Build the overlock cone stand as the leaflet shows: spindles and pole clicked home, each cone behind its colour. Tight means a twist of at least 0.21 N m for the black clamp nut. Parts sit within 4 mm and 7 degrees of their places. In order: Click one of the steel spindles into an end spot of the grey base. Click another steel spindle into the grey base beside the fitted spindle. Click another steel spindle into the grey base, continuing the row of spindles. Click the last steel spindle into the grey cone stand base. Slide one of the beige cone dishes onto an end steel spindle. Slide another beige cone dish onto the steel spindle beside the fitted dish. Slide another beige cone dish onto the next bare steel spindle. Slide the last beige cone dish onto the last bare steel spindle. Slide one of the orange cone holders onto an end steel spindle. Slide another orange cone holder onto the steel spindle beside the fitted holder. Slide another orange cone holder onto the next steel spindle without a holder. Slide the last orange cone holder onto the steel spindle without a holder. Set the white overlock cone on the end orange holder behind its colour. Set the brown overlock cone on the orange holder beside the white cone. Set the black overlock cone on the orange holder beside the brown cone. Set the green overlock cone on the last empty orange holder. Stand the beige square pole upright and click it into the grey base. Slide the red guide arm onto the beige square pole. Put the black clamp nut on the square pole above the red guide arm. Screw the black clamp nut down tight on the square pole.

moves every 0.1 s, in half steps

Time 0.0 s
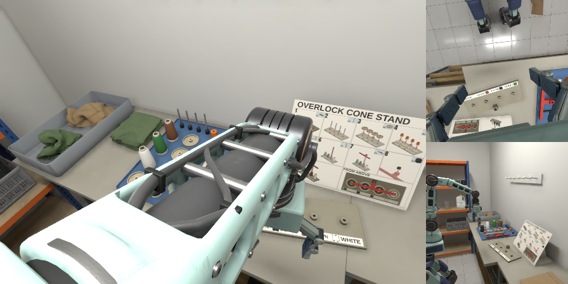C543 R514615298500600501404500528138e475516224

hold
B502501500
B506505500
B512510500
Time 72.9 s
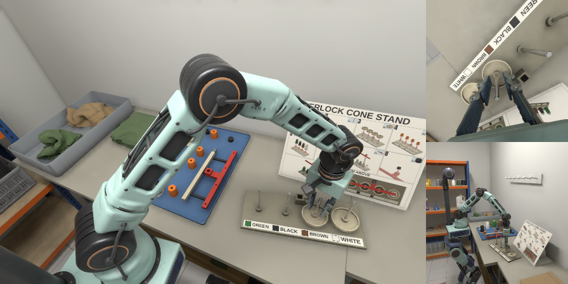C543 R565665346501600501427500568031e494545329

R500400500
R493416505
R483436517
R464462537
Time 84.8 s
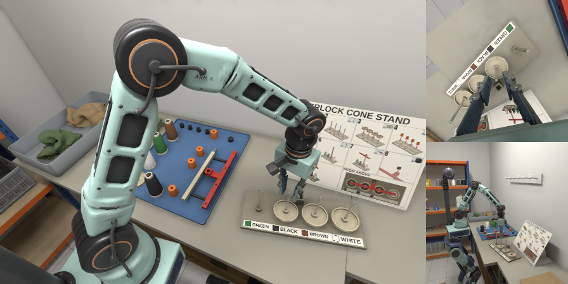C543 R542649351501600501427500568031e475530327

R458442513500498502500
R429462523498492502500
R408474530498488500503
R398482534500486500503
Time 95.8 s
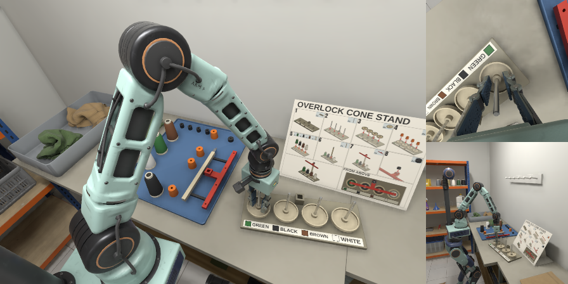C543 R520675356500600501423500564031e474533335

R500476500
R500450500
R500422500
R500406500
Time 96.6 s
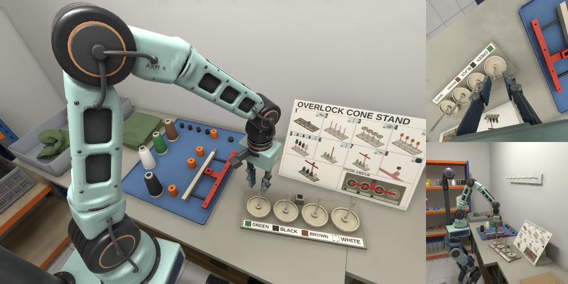C543 R519647357500600501423500564031e458522324

R438488553498496500500
R425496568500494500500
R419504573
R417510573500496502517
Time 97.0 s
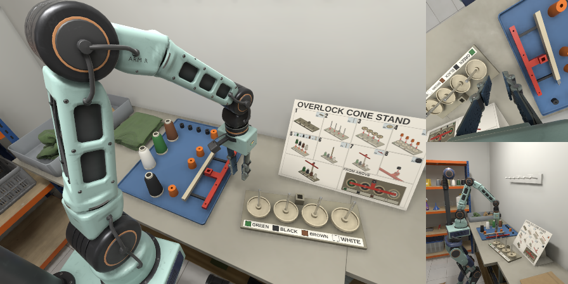C543 R504646371501600501421500562031e452521325

R415512574500494502500
R417514571500494500500
R419518571500494500500
R417522573502494502500
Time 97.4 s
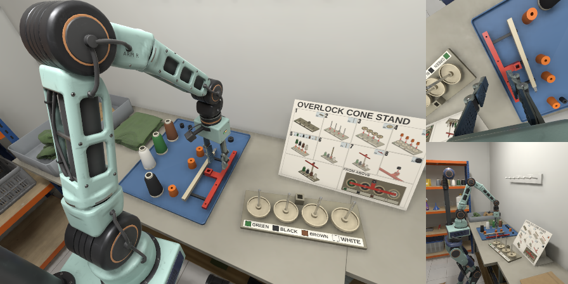C543 R485649387501600500419501558048e448522331

R419522573502494502500
R421526571500494502500
R421532571500494502500
R426540566502494500500
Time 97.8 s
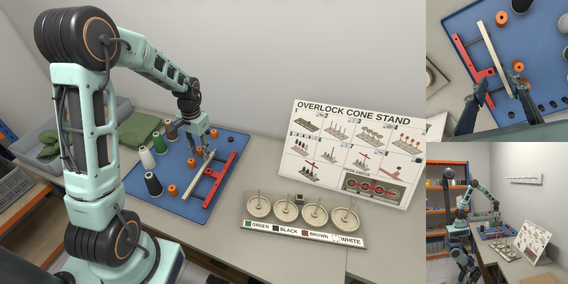C543 R468655403500600500416500554048e445527342

R431548559502494500500
R449548545
R474540525
R493526507
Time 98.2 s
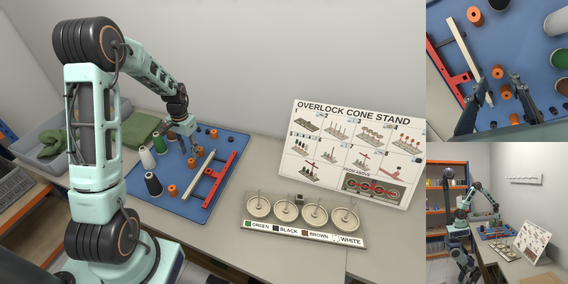C543 R456665413500600500415500552048e442533353

R500512500
R500502500
hold
hold
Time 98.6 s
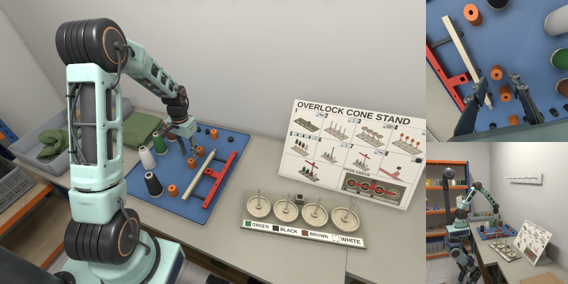C543 R456667413500600501415500552048e442533354

R502508500
R502518500
R500532500
R500540500
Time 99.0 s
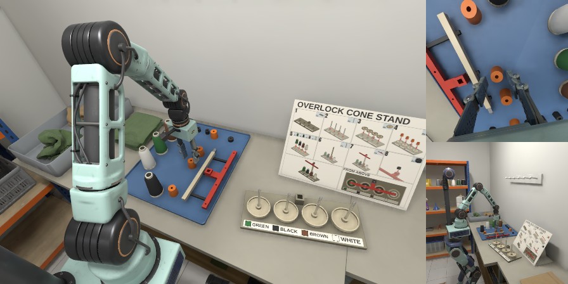C543 R456672413500600501415500552048e443535356

R500536500
R500524500
R500512498
hold
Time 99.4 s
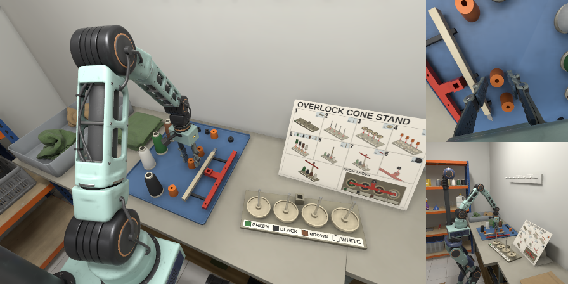C543 R456676413500600501415500552048e444538359

hold
R500498500500500500479
hold
hold
hold
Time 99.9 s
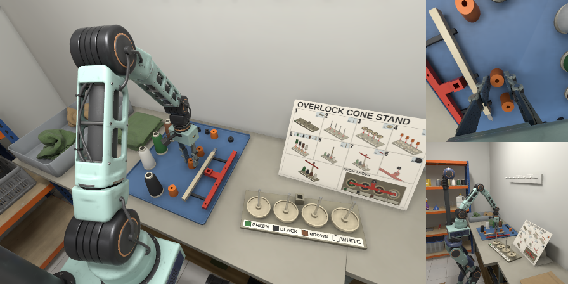C543 R456676413500600501415500552032e444538359

hold
hold
R500500500500500500494
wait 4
R500486500
R506468497
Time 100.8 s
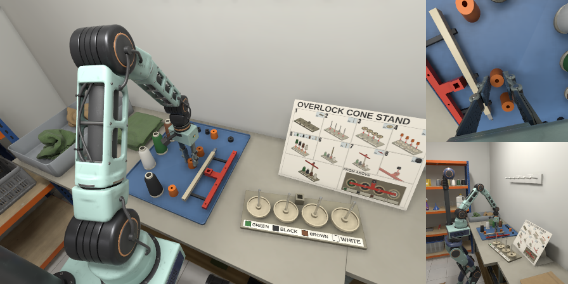C543 R456675413500600501415499552032e443537358

R526448485
R550438473
R570438461500502502500
R582448455500504500500
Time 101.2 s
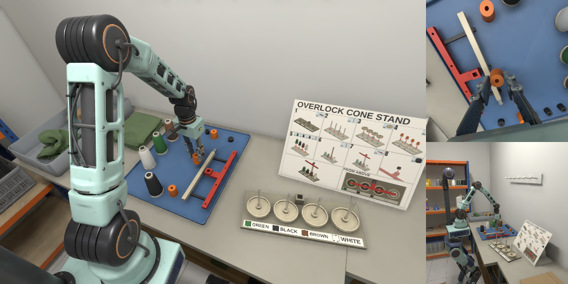C543 R466663408500600501415499553032e446530348

R589456452498506500500
R589464452498506500500
R591468452
R593470449500504498500
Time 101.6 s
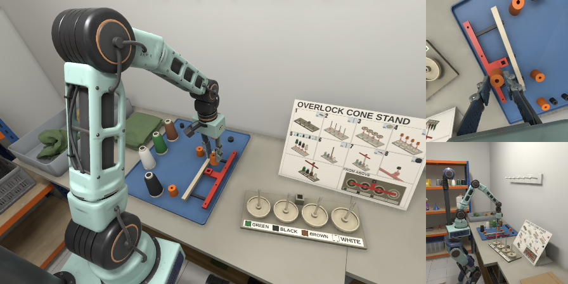C543 R486654397499600501417499556032e452526339

R595472449500506498500
R595474449
R592478447498504500500
R593478449498506498500
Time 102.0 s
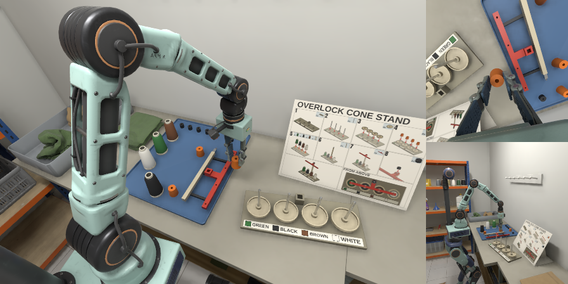C543 R506648385499600501419499558032e458526334

R595480449
R597482449500504500500
R595484449500506500500
R595484449
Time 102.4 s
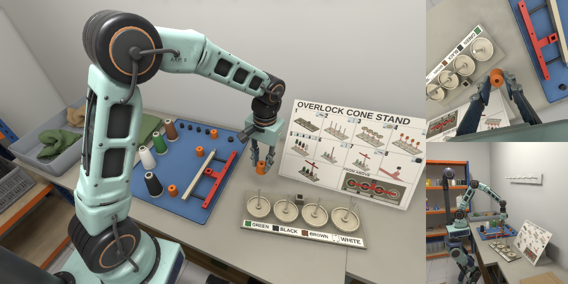C543 R527644374499600501421499562032e466527332

R594484447500504498500
R596486447500504498500
R595488449500504498500
R597490449500506498500
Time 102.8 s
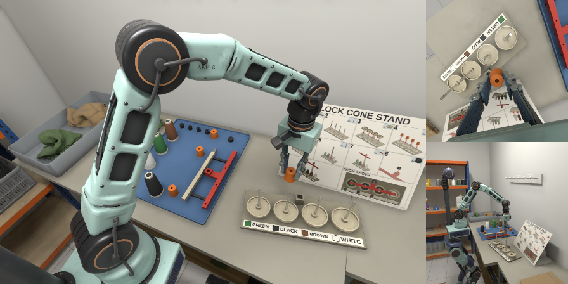C543 R548641362500600501423499564032e476532331

R596490447500506500500
R596492447500504500500
R595494449500504498500
R595496449500504498500
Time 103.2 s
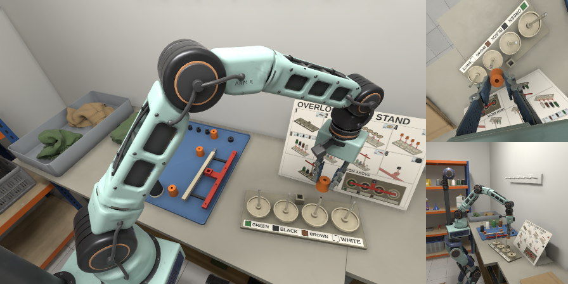C543 R569639350499600500425499566032e489540329

R591502452502504498500
R580508458
R552512473
R524516488
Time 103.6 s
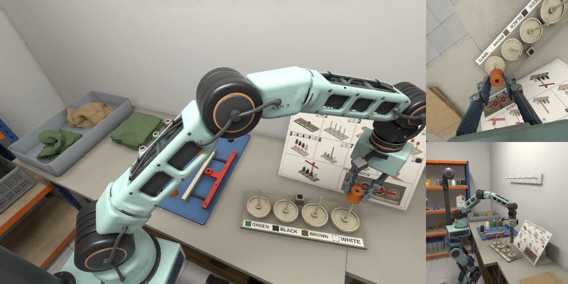C543 R585640341500600501426499568032e501551325

R508510497
hold
R500500500
hold
hold
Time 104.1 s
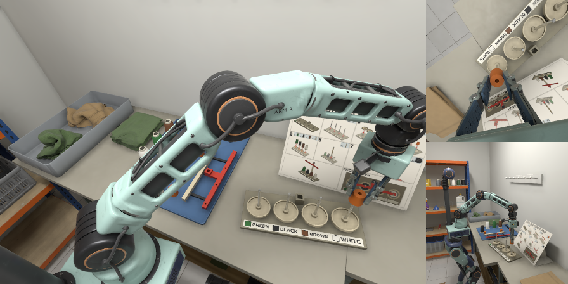C543 R586642341500600501426500568032e502552325

R500506500
R500512500
R500514500
R500512500
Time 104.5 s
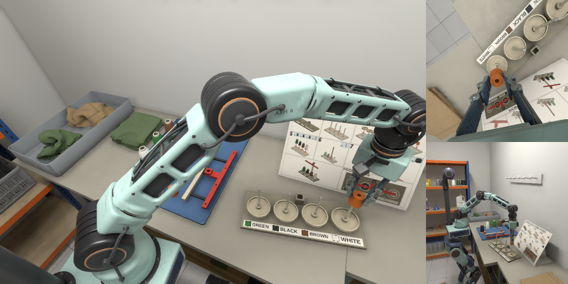C543 R587644341500600501426500568032e502552325

R498508500
hold
hold
hold
R500508500
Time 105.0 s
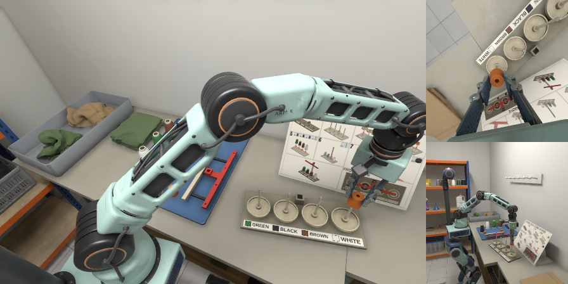C543 R586645341500600501426500568032e502552325

R500518500
R500538500
R500552500
R500566500
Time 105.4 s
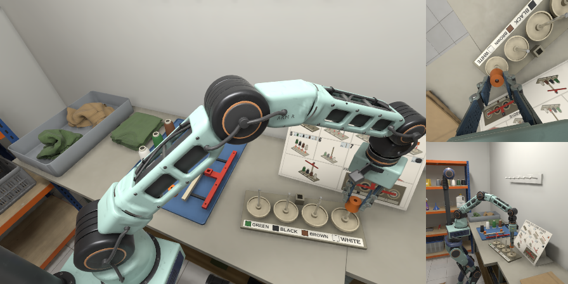C543 R586652341500600501426499568032e504555326

R500570500
R500560500
R500542500
R500528500
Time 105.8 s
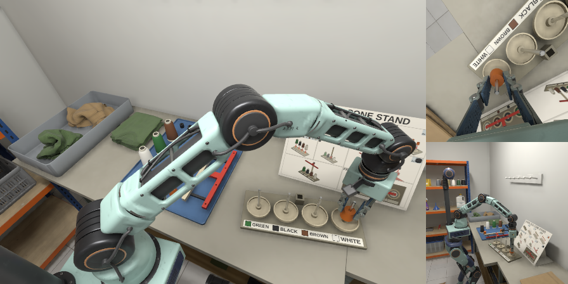C543 R586665341500600501426499568032e507560327

R500516500
R500506500
hold
hold
R500502500498500500514
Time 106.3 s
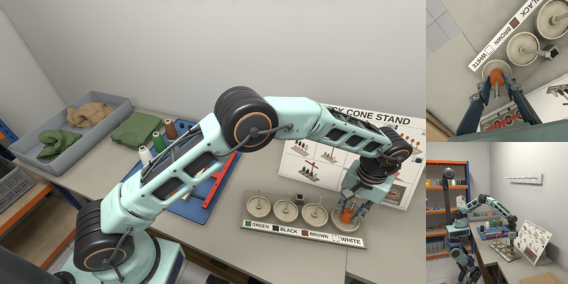C543 R586667341500600501426500568032e507560327

hold
R500500500500500500500
hold
hold
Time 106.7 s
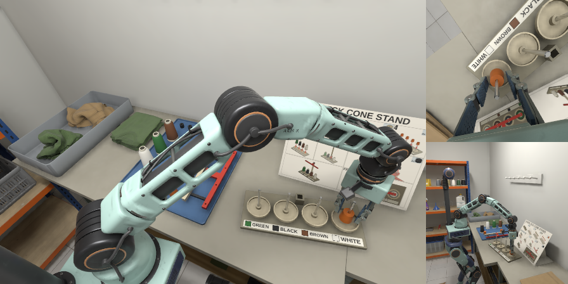C543 R586667341500600501426500568046e507560327

hold
R500492500
R500478500
R500454500
